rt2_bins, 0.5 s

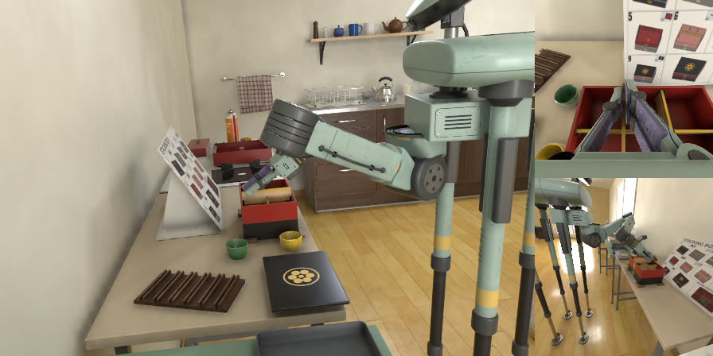R 631 -156 924, 80 11 -58, 14 -99 -1, 3. Base. Camera 506 981 1290, 6 -96 -28, -100 -5 -7

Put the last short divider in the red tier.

0 128 128 112 128 128 128 255 128 128 128
